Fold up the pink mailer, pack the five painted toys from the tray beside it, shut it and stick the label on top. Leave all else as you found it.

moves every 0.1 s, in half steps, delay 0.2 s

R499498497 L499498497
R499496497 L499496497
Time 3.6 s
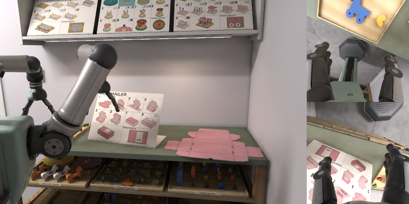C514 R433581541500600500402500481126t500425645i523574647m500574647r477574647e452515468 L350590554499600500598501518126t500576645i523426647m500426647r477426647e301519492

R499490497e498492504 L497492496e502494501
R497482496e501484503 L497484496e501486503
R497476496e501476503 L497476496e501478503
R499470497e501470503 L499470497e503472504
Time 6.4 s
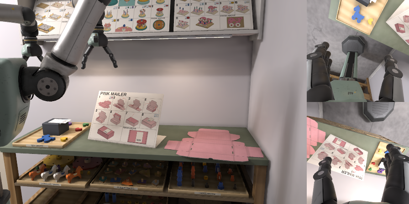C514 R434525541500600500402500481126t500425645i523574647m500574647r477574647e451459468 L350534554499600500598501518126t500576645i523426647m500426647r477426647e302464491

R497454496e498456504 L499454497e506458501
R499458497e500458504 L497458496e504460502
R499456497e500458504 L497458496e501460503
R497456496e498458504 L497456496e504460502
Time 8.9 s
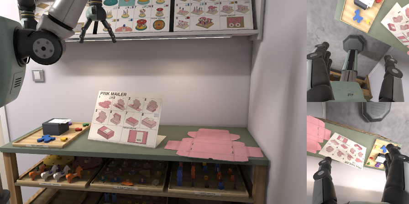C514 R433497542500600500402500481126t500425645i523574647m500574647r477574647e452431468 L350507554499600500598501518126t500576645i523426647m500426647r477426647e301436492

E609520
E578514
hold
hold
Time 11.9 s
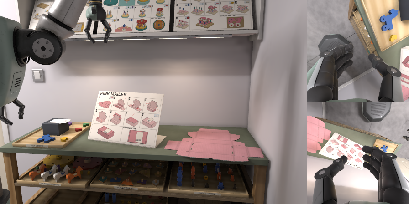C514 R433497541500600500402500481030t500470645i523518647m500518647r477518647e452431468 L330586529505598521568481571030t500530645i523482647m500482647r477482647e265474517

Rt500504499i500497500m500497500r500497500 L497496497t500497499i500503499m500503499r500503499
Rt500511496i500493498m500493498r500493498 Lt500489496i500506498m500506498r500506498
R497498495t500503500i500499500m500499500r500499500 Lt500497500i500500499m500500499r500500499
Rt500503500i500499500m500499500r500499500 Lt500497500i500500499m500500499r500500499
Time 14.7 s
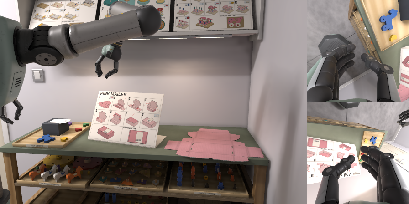C514 R431543546453587512412454488014t500484645i523515647m500515647r477515647e492492469 L330586529505598521568481571013t500516645i523485647m500485647r477485647e264474517

R402572524489492507500e481560595
R400568517489490503500e471550598 Le502502501
R396564510488488498500e462540601
R400554506491486495500e455522597
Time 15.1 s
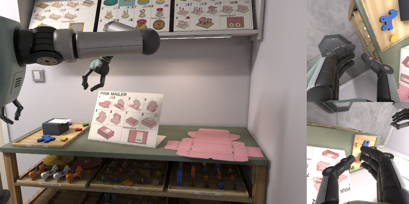C514 R412558551447585502416447487014t500484645i523515647m500515647r477515647e489506490 L330586529505598521568481571013t500516645i523485647m500485647r477485647e264474517

R406556500492486491500e449516597
R411554495496486486500e442508591
R423548493499486483500e440494586
R435544492502486482500e438486577
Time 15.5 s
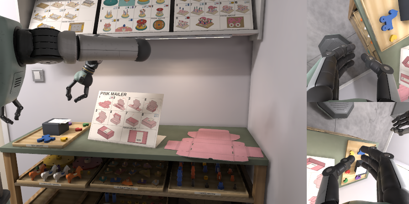C514 R388573552453588489415452481014t500484645i523515647m500515647r477515647e478510511 L330586529505598521568481571013t500516645i523485647m500485647r477485647e264474517

R447540494502486480500e436478572
R458538495505488476500e433476567
R468536496508488475500e432470558
R479530500509488478500e440466546
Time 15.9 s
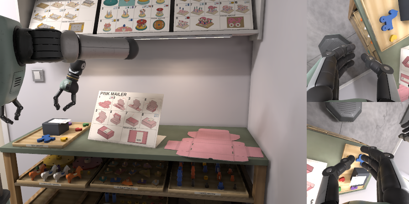C514 R377583552469594486411466471014t500484645i523515647m500515647r477515647e464505527 L330586529505598521568482571013t500516645i523485647m500485647r477485647e265474517

R488526505512490476500e437464541
R496522507512492476500e441466536
R499518510510494480500e443464528
R503514511510494482500e455472522
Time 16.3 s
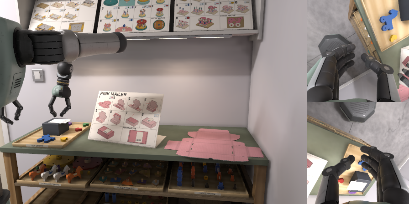C514 R374589553487599491409485462014t500484645i523515647m500515647r477515647e451498536 L330586529505598521568481571013t500516645i523485647m500485647r477485647e265474517

R507508513512496483500e461476517
R509506511511496485500e462474513
R508504509508496488500e472480510
R506502506505498491500e477484507
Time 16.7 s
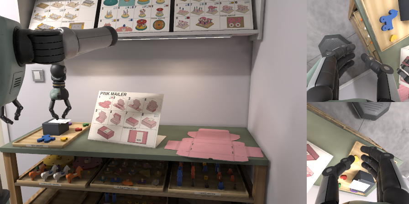C514 R376592556498600498409498459014t500484645i523515647m500515647r477515647e442491540 L330586529505598521568481571013t500516645i523485647m500485647r477485647e265474517

R503500503504500493500e481492507
R501500503e486494504
Re493498502
hold
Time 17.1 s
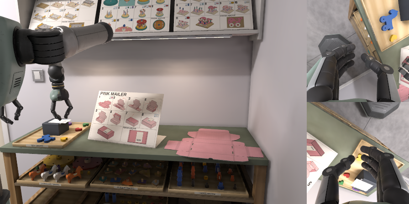C514 R377593558505600502410505457014t500484645i523515647m500515647r477515647e438489541 L330586529505598521568481571013t500516645i523485647m500485647r477485647e265474517

hold
hold
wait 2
B501495496
B502486488
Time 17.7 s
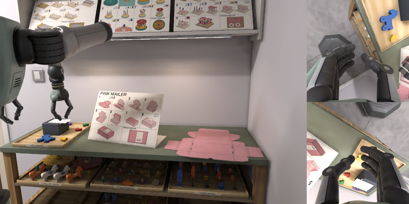C514 R377593558505600502410505457014t500484645i523515647m500515647r477515647e438489541 L330586529505598521568481571013t500516645i523485647m500485647r477485647e265474517

B503477481
B505469474
B506461467
B506454461
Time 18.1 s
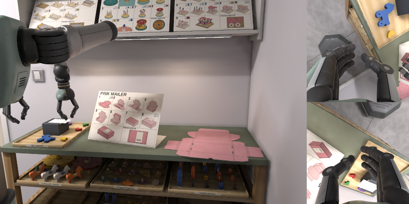C514 R392592559505600502408506462014t500484645i523515647m500515647r477515647e453489539 L343586533507598520571481568013t500516645i523485647m500485647r477485647e278474525

B506448456
B507442452
B507439449
B507437447
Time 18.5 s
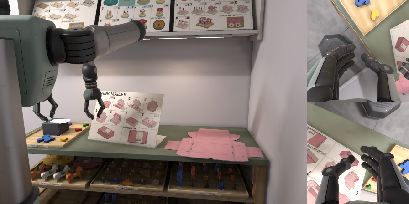C514 R436592559505600501403505477014t500484645i523515647m500515647r477515647e487489531 L383586541510598519581481556013t500516645i523485647m500485647r477485647e312474540

R502498496 B508436445
B508436445
B507437447
B507439449
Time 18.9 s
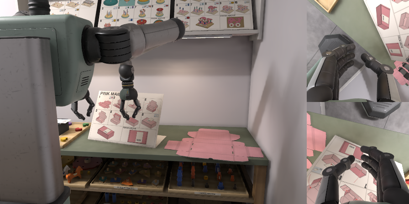C514 R478593552505600500401505491014t500484645i523515647m500515647r477515647e529489515 L424586542512598517588482543013t500516645i523485647m500485647r477485647e358474552

B507443451
B506449456
B506455461
B506460466
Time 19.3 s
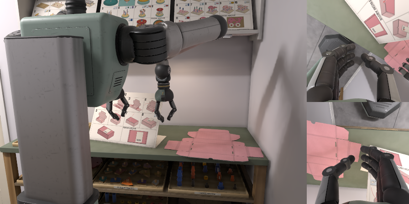C514 R519593539505600499400505506014t500484645i523515647m500515647r477515647e564489494 L464586536514598516594482530013t500516645i523485647m500485647r477485647e400474557

B505469474
B503476480
B502486488
hold
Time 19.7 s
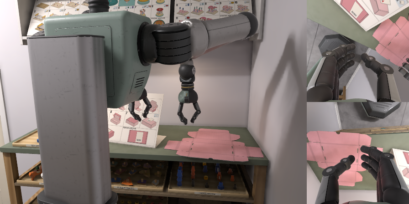C514 R543593528505600499401505515014t500484645i523515647m500515647r477515647e582489481 L487586531515598514596482521013t500517645i523485647m500485647r477485647e424474557

hold
hold
hold
hold
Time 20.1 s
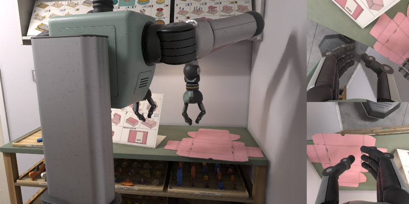C514 R542592528505600499401505515014t500484645i523515647m500515647r477515647e584489479 L487586531516598514596481521013t500517645i523485647m500485647r477485647e426474557

hold
hold
hold
hold
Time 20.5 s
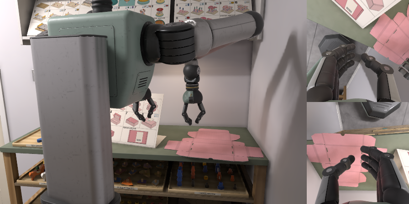C514 R543593527505600499401505515014t500484645i523515647m500515647r477515647e584489479 L488586530516598514596482521013t500517645i523485647m500485647r477485647e427474557

E498501
E481506
E452516
E422525
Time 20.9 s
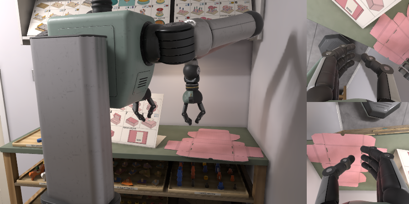C514 R543592528505600499401505515014t500484645i523515647m500515647r477515647e584489479 L487586531516598514596481521013t500517645i523485647m500485647r477485647e427474557

E406530
E412528
E439520
hold
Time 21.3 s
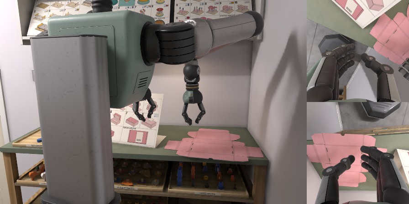C514 R543592528505600499401505515014t500484645i523515647m500515647r477515647e584489479 L487586531516598514596481521013t500517645i523485647m500485647r477485647e427474557

hold
hold
hold
hold
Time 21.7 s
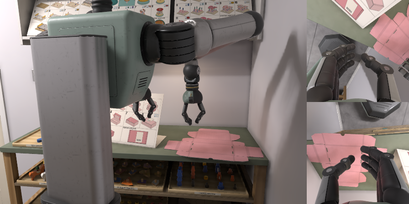C514 R543592528505600499401505515014t500484645i523515647m500515647r477515647e584489479 L487586531516598514596481521013t500517645i523485647m500485647r477485647e427474557

hold
R537508520504502496500 L531512523503506500500
R573516543509504494500 L566524547507512501500
R589520550509506494500 L582530557506514503500
R590520549510506493500 L582528554507514501500
R587520549510504493500e503510497 L576526554507514501500e555524485
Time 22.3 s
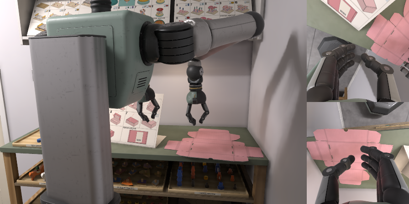C514 R553595534508600502402507518014t500484645i523515647m500515647r477515647e585491477 L497589537516597516597482515013t500517645i523485647m500485647r477485647e434478556

R584518549510504493500 L574526556508514500500e555524482
R583516550511506492500 L576526554508514500500
R583516550511506492500 L574528556508514500500
R584518549510504493500 L572530556507514501500
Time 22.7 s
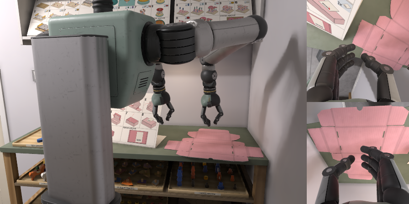C514 R573600545513599509403511522014t500484645i523515647m500515647r477515647e586494477 L514596550515597519599484504013t500517645i523485647m500485647r477485647e446484552

R586518550511504492500 L567534560510514502500
R584518549511504492500e491540517 L550544566513514502500e538566485
R584518549511506492500e486542525 L532556570513514502500e523590495
R582522549510506493500 L519562574513514502500e516598496
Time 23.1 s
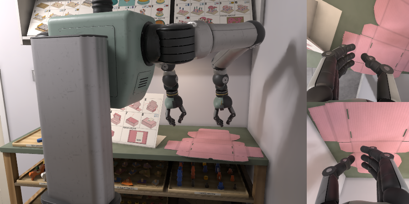C514 R593604557518597515405514526014t500484645i523515647m500515647r477515647e585500480 L531603563516596523599486492013t500517645i523485647m500485647r477485647e457495548

R572524550510504493500 L516562571514514500500e514598489
R558540542511502492500 L512564558511510500500e514594480
R536552531510502493500 L508560537508504500500e517582472
R528562526509502494500 L503550517e516566473
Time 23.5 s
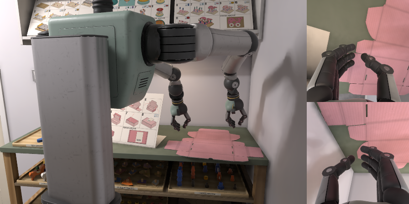C514 R612612569524594522406517531014t500484645i523515647m500515647r477515647e580508487 L536619580516594530598489481013t500517645i523485647m500485647r477485647e460514545

R522558526509500494500 L499534504e509548480
R513548516506500494500 L496528499e504540484
R503532506 L494522500e507530485
R497524500 L496512499e506518486
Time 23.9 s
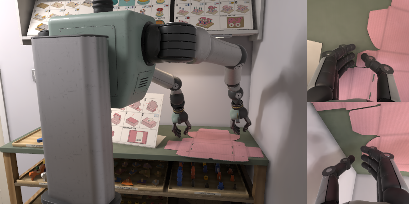C514 R618624574527593526407518533014t500484645i523515647m500515647r477515647e572521493 L538627583516593532597490480013t500517645i523485647m500485647r477485647e461525542

R494522497
Lr500498501
R494504497 Lr500497502
hold
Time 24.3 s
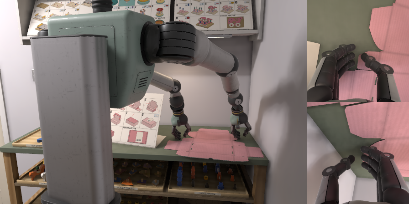C514 R618629575528592527407519533014t500484645i523515647m500515647r477515647e568527495 L537629583516593532597490480013t500517645i523485647m500485647r477487645e462527541

Lr500496502
hold
Lr500496502
R497496494
R499494493 Lr500496503
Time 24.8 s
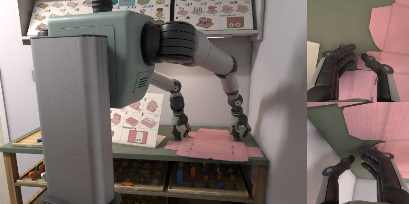C514 R618630575528592527407519533014t500484645i523515647m500515647r477515647e568527495 L537629583516593532597490480013t500517645i523485647m500485647r477486646e462527541

Lr500495503
R497496497
hold
Lr500495503
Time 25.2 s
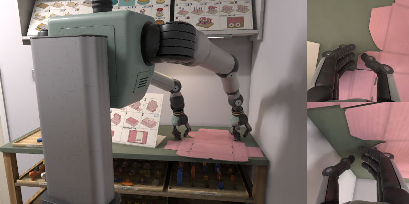C514 R619629574528592527407519533014t500484645i523515647m500515647r477515647e569526495 L537629583516593532597490480013t500517645i523485647m500485647r477486646e462527541

R490498496 L496504493
R480498491 L494504486r500494503
R473498490 L495504480
R472498488 L495502474
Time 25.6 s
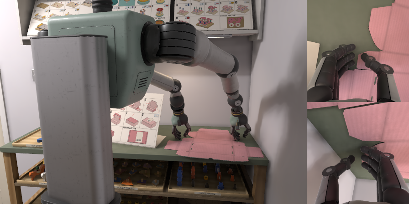C514 R616630574528592527407519533014t500484645i523515647m500515647r477515647e570525494 L537629582516593532597490480013t500517645i523485647m500485647r477486647e461526541

R468498487501498501500 L488502467r500494502
R468496487500492503500 L475504460500498503500r500494502
R465498490499488504500 L465504453503496506500
R465500490499486504500 L464504452503496506500
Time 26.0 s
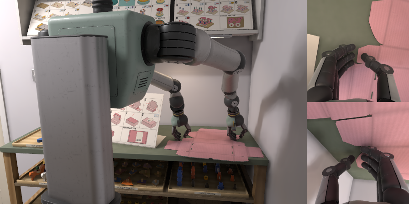C514 R611630572527592528406518530014t500484645i523515647m500515647r477515647e575521490 L535629577515593532598491481013t500517645i523485647m500485647r477485647e459525544

R465498490499486504500 L464504454500496506500
R466498488497486503500 L465504453501496507500r500494501
R465498490497486503500 L465504450501496507500
R465498487499488504500 L465504450501494507500
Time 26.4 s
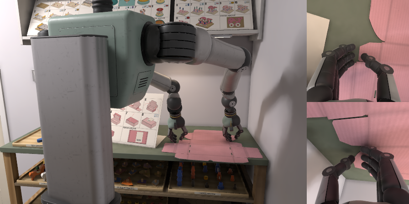C514 R603630570521593529403516520014t500484645i523515647m500515647r477515647e578519487 L529629567510593535598495483013t500517645i523485647m500485647r477485647e456524546

R463498488499488504500 L464504452501494507500
R463498488497486503500 L465504450501496507500
R463498488497486503500 L466504452501496507500
R463500488496486504500 L468504453503496506500r500495502
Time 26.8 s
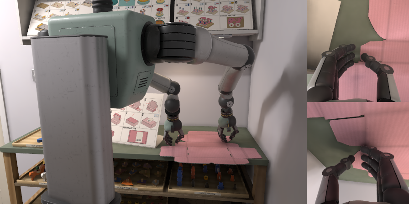C514 R596630568516594529401513510014t500484645i523514647m500515647r477515647e580517485 L522629557505593536599500486013t500517645i523485647m500485647r477484646e456525546

R461500488497486506500 L468504450500494506500
R462500487499488504500 L468504450500494506500
R469498488499490501500i500503501e503506494 L473504459500496506500r500496502
R485498493e500514500
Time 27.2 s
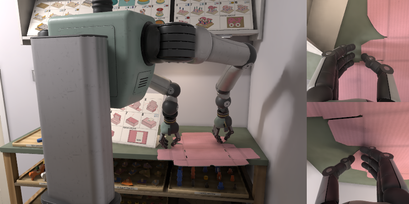C514 R588630565510595528401510500014t500484645i523513646m500515647r477515647e582516484 L516629548500593537599504490013t500517645i523485647m500485647r477484646e457526545

R494500497e497510503 L493504493
hold
Ri500503501
R494500500 L493504496r500497502
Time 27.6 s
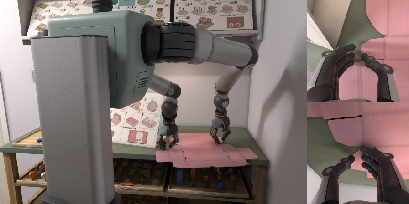C514 R586630565509596528401510498014t500484645i523514646m500515647r477515647e582517483 L514629545498593537599506490013t500517645i523485647m500485647r477484647e457527544

R486500500i500504501 L489504491
R479498501 L485504490
R476498501500500500500 L485504490e499498501
R480500500i500506503 Le503492500
R489500500 L492502494r500494502
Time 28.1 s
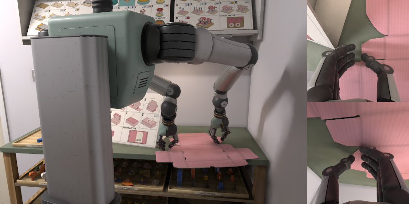C514 R584630565509596528401510498014t500484645i523513645m500515647r477515647e582517483 L513629544498593537599506490013t500517645i523485647m500485647r477486646e457526545

Ri500507503
Lr500493502
Ri500508503
R501488499t500496501i500512503m500503500r500503500 L497490494r500493502e507486499
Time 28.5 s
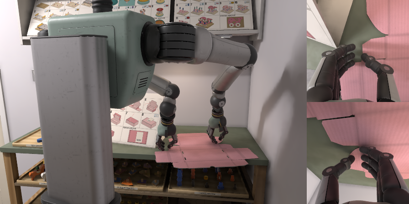C514 R582630565509596528401510498014t500484645i523513646m500515647r477515647e582517483 L512629544498593537599506490013t500517645i523485647m500485647r477486646e457526545

R511462500t500493500i500517502m500507500r500507500 L502464487500496497500e514458500
R518450504501500510500t500490500i500515500m500510500r500510500 L513454465494486489500r500499500e520444497
R518458510503498525500t500488500i500508499m500511500r500511500 L525472434489472477500r500503499e514472494
R517476514502498540500t500488500i500506499m500512500r500512500 L532490415485464473500r500504498e503514494
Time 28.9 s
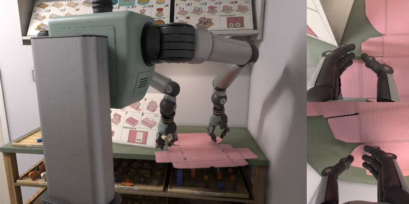C514 R584624566506596528400507498025t500478645i523527648m500521647r477521647e583513482 L514623540500594535600502495013t500517645i523485647m500485647r477480648e459518545

R513486519502496548500t500487500i500506499m500512500r500512500 L535494413482460470500e501528493
R510490521502496548500t500488500i500509499m500512500r500512500 L533496420485462470500r500502499
R508494517502498545500t500490500m500509500r500509500 L529498424486466472500r500501500
R504498516504498541500e436556557 L528496428486468474500
